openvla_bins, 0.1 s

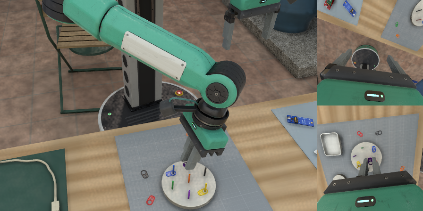R 66 122 692, -25 77 58, -35 -63 69, 14. L 220 -167 782, -1 74 67, -91 28 -32, 110. Camera 1426, 1 -74 -67

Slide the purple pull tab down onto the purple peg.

127 136 120 128 119 120 28 128 128 128 128 128 128 255
